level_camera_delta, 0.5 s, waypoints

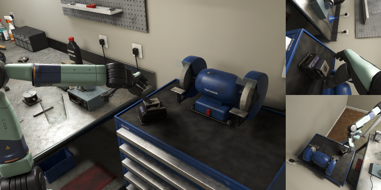R -35 546 928, 62 76 17, -26 0 96, 96, tips 15 -9 124, 21 103 125, 4 103 125, -12 102 122, -28 101 104. Camera 679, -4 51 86, 100 8 0

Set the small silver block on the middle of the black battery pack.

R497491497500500500500t500499500i500501500m500501500r500503500l499502498
